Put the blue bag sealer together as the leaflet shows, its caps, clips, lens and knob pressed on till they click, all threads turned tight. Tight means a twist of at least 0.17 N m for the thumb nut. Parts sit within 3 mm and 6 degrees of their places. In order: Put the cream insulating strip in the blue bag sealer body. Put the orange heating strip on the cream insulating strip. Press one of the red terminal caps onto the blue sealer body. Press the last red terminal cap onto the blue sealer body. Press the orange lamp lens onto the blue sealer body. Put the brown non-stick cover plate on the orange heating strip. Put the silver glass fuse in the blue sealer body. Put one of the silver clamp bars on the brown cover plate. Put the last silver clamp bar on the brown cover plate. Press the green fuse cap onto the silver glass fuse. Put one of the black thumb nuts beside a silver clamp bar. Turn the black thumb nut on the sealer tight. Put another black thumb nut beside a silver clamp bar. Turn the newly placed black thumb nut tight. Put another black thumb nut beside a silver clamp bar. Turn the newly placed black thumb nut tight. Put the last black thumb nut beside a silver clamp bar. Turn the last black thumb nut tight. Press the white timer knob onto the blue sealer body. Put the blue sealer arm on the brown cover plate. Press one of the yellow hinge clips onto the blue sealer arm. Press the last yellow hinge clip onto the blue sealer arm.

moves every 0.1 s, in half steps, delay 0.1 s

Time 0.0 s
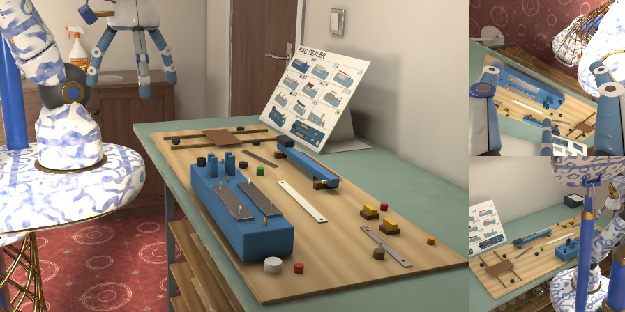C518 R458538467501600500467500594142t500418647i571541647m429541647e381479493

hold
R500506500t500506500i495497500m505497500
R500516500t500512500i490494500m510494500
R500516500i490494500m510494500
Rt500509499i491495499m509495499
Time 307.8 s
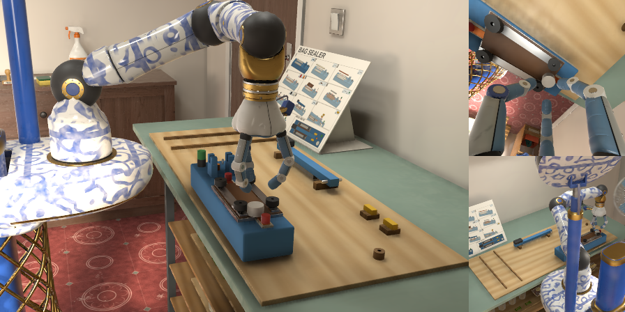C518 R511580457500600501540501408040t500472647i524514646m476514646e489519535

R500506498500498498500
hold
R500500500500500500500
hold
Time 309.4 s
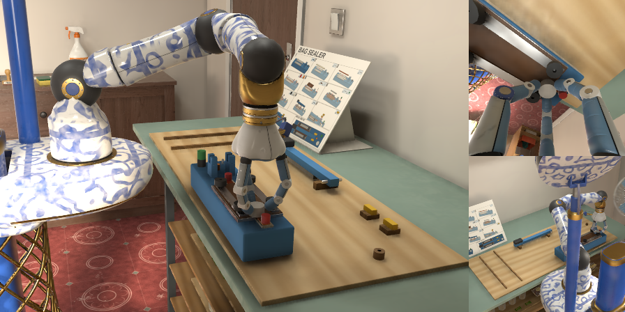C518 R511589456500600500541500409027t500480647i519511647m480511647e490522535

Rt500506497i493496497m507496497
Rt500512494i486492493m514491493
Rt500516492i481489489m519488489
hold
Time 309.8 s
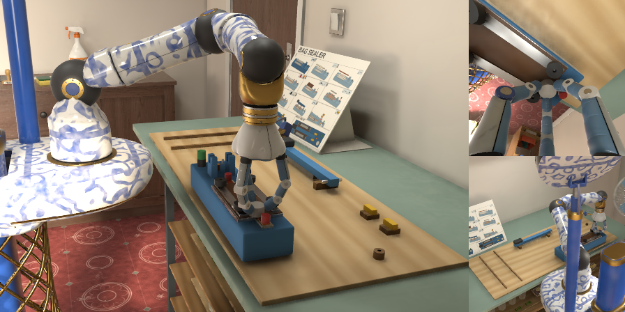C518 R511589456500600500541500409024t500482646i518510646m481511646e490522535

Rt500514493
hold
R500498500
R500486500
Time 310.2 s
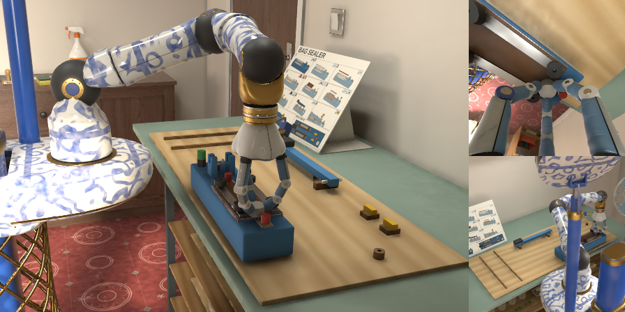C518 R511589456500600500541500409023t500482646i517510646m482511646e490522535

R498470502e496492503
R496450515t500512494i485491492m514492493e492482513
R494434529t500512494i485491492m515491492e486470528
R486430560500502500500e480464557
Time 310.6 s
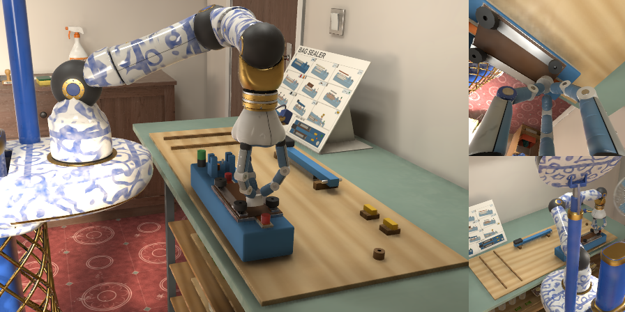C518 R511579459500600500541500409000t500492641i506504640m493504640e488518538

R478440590500504500500t500505499m507496497e472464587
R473460613500504502500t500492506i508505507m492505507e464472606
R479480594502504502500t500495505i506503506m495504506e470486587
R489494548t500497504i504502505m496502505
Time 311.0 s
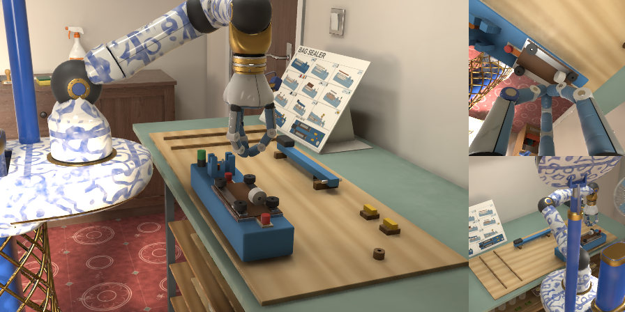C518 R506570479501600499539499408008t500488645i510506645m489506645e482512557

Rt500503501i499499502m501499502
Rt500505500i497498500m503498500
Rt500505500i496498500m505498500
R500500500500500500500t500505500i495498500m505498500
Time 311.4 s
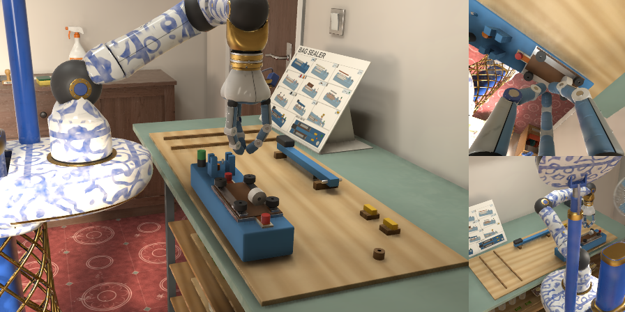C518 R506570480500600500538500408003t500492646i509505646m491505647e482512558

Rt500504500i496498500m504498500
Ri495497500m504497500
Rt500504498i495497497m505497497
Rt500505497i494496496m506496496
Rt500506497i494496496m507496496
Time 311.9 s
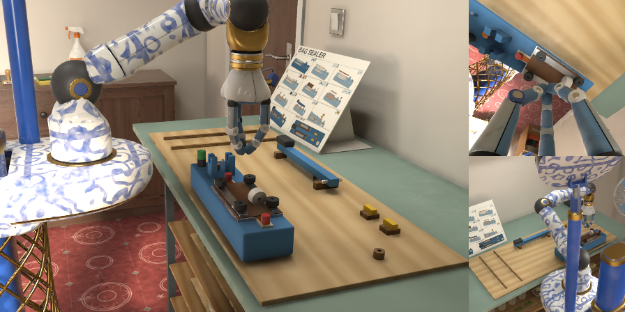C518 R506570480500600500538500408000t500494647i507504647m493504647e482512558

hold
Rm506496497
R500496500
R500492500
R500486500
R500484500
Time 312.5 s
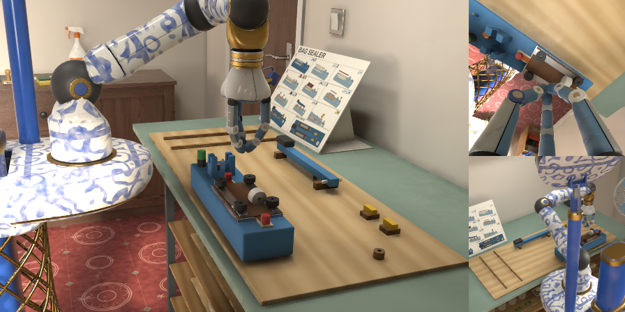C518 R506569480500600500538500408000t500494647i507504647m493504647e481512558

R501486496t500500499i499499498m501499498
R505492489500498500500t500487500i510505500m490505500
R510504482t500479500i519510500m481510500
R511516480500496500500t500478500i519511500m480511500
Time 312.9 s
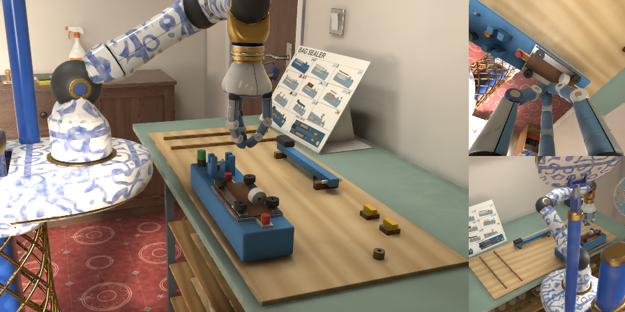C518 R507567478500600500539500408015t500483647i513508647m487508647e482511556

R513526478t500485500m486508500
R513530478500496500500
R511532478i503502500e516520482
R511530480500496500500e514520484
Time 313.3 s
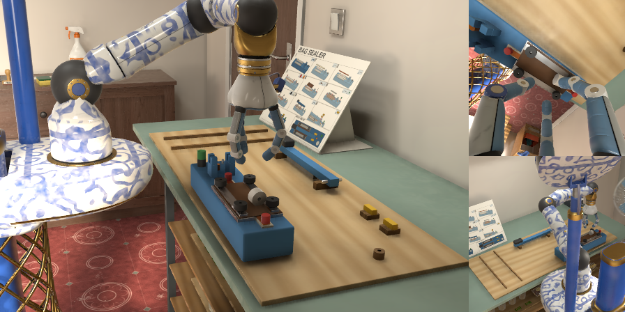C518 R509573474500600501541501409046t500469647i527515646m473515647e484514551

R510526482e512518486
R508524487
R505522491
R503518494
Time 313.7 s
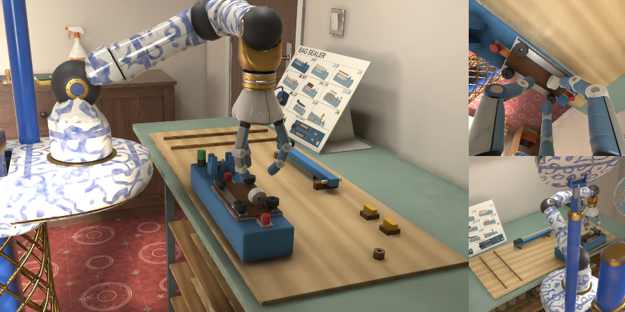C518 R511579471499600501542501409047t500468647i527516647m473515647e487517548

R501512496498498498500
R500508498
R500504500500500500500
R500502500
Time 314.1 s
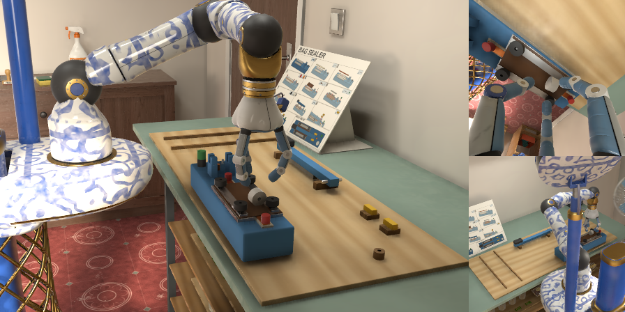C518 R511581470500600500543500410047t500468647i527516647m473515647e487518548

hold
hold
hold
R500512500
R500526500500502500500
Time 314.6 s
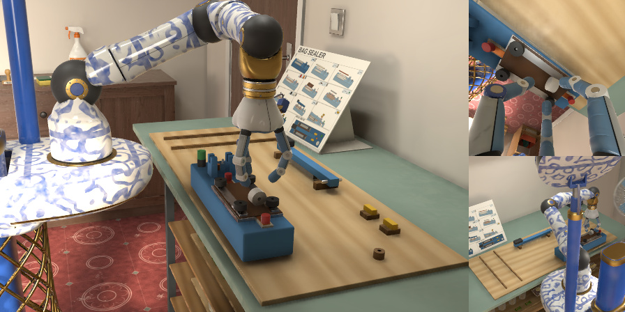C518 R511581470500600500543500410047t500468647i527516647m473515647e487518548

R500530498
R498524498
R498520500
R500518500
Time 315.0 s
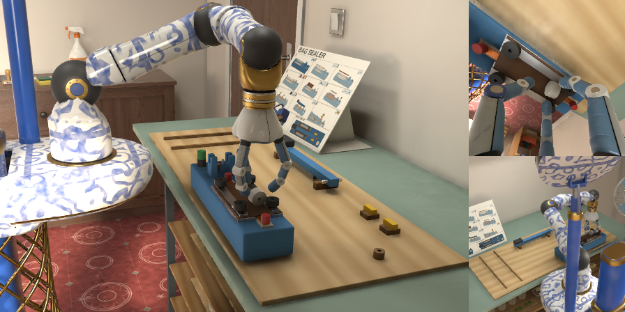C518 R511587470500600500542500409047t500468647i527516647m473515647e488520548

R500510500e504512501
R500504500
hold
Rt500504500i498499500m503498500
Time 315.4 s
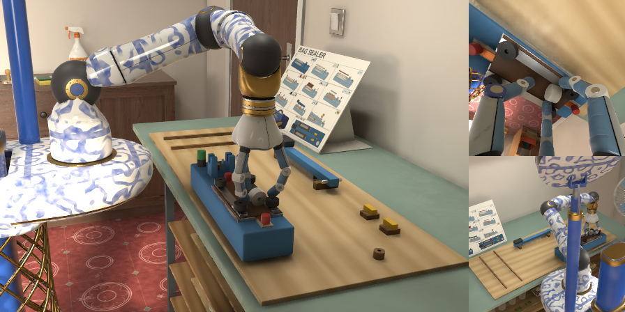C518 R511589470500600500542500409047t500468647i527516647m473515647e488522549

Rt500506500i496498500m505497500
Rt500506500
Rt500506500i496498500m505497500
Rt500506500i496498500m505497500
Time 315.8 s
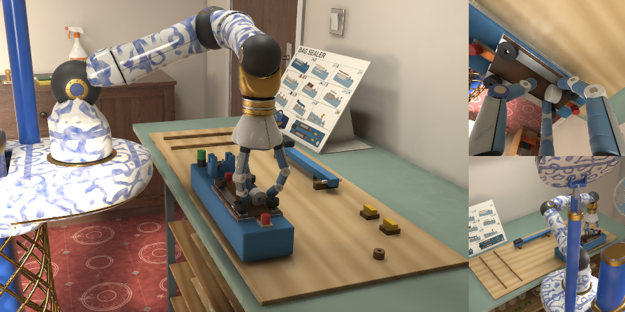C518 R511589470500600500542500409037t500474647i524514647m477513647e488522549

Rt500506500i496497500m505497500
Rt500506500i496497500m505497500
Rt500506500i500500499m501500500
Rt500506500i500501500m501501499
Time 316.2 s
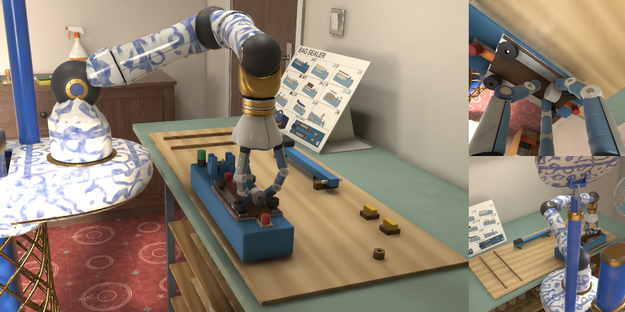C518 R511589470500600500542500409027t500481647i522512647m480510648e488522549

Rt500506500
Rt500506499
Rt500506500
Rt500506500
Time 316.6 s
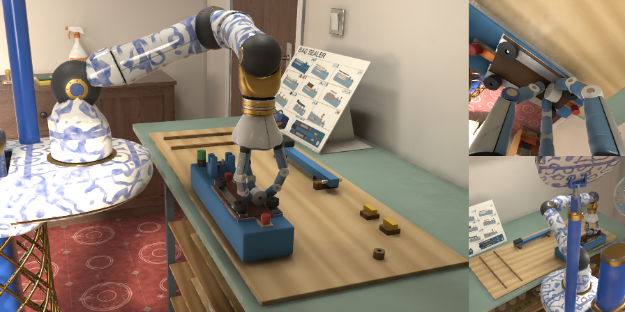C518 R511589470500600500542500409024t500489647i523513647m480511647e488522549

Rt500505500
Rt500501499i497498499m503499499
Rt500503497i493496497m507496497
Rt500503497i492495497m508496497
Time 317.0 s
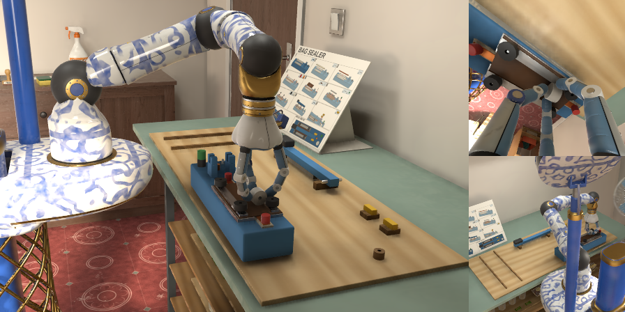C518 R511589470500600500542500409020t500494646i522512647m480511647e488522549

Rt500504498i492496497m508496497
hold
hold
hold
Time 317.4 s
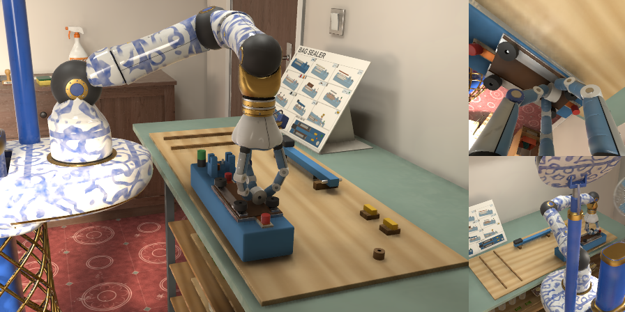C518 R511589470500600500542500409017t500495645i521511646m481509646e488522549

Rt500502499
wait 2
R500488500
R500478500
R502466500498494500500
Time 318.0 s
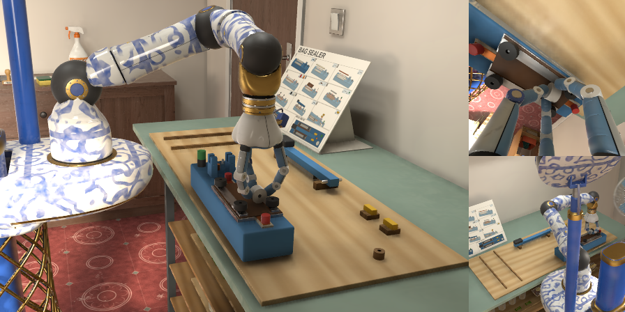C518 R511587470500600500542500409017t500495645i521511646m481509646e488520549

R504462501492484501500
R511464507484468502500
R518472510478452505500e490500544
R519484509475444510500e491508550
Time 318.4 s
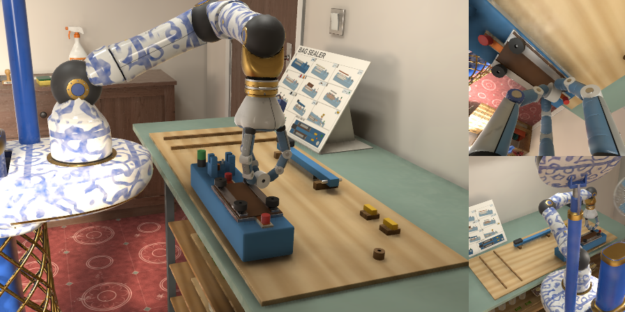C518 R513580471499600490560493421017t500495645i521511646m481509646e486518554

R521494509473442512500e491514552
R519502509474442516500e491518552
R519506509472442518500e491522552
R521508509472444520500e489524550
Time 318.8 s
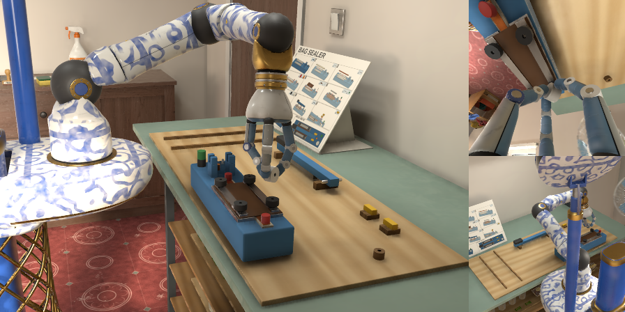C518 R517579472497596471588489454017t500495645i521511646m481509646e484521564

R521510509473446522500e490526546
R519512509475446526500e490530544
R519514509474446530500i492498498m508498497
R519516509474448532500
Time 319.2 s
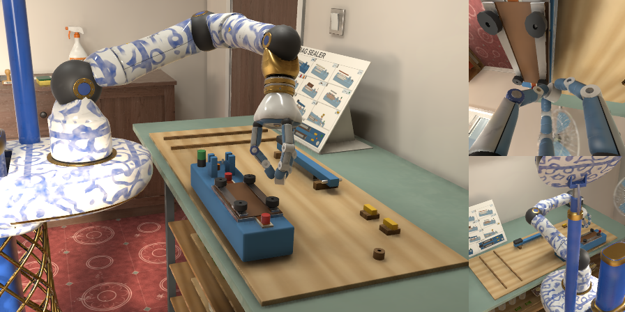C518 R522582473495588452600502493017t500495645i521511646m481509646e482527573

R521516509474450534500
R519516507475452536500i492498497e493544535
R521518509475454538500
R519518509475456540500
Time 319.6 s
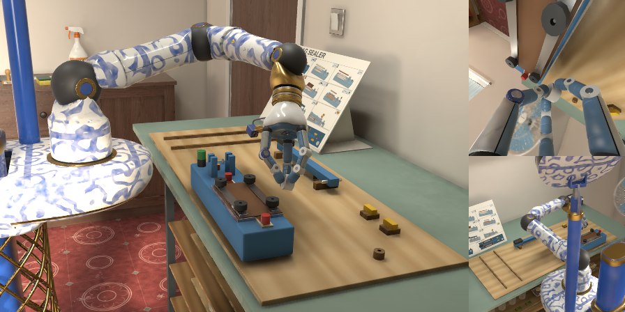C518 R526585475494576435592529525017t500495645i521511646m481509646e480535580

R519518507476458542500
R519520507476460546500
R521522509476462548500e493560521
R521522507477464550500
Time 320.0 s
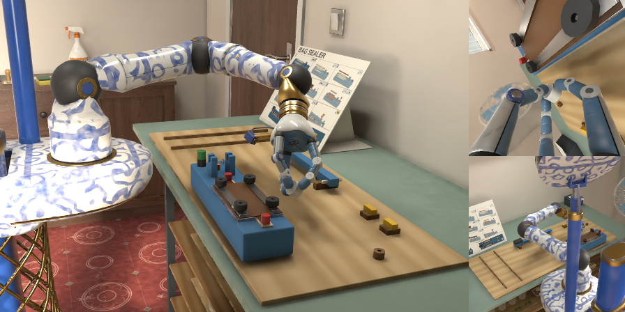C518 R530589476492561422567561541017t500495645i521511646m481509646e479545585

R519524507477466550500
R519528507477470552500
R519532507475472552500e495568505
R519538505477476552500e496572499
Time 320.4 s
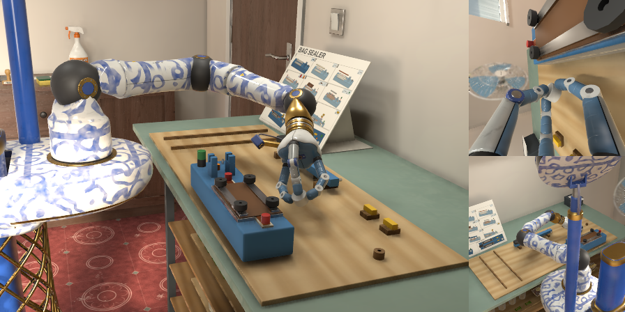C518 R534594477492544411530587540017t500495645i521511646m481509646e478558587

R517542506480480547500e495568495
R511538505488488532500
R504532501494494515500
R500518500
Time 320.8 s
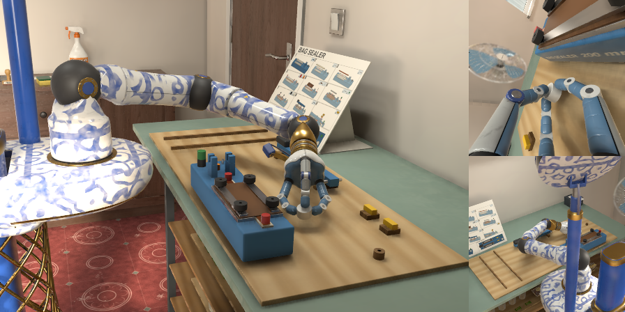C518 R537601478491533406504594533017t500495645i521511646m481509646e477568585

R500506500498498502500
Rm508499497
R500500500500500500500
hold
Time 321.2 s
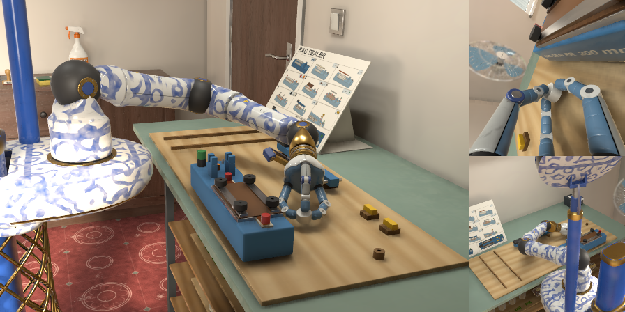C518 R537602478491532406502595532017t500495645i521511646m481510646e477569585

hold
Rm508498497
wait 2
R500506500
R500512500
R500514500
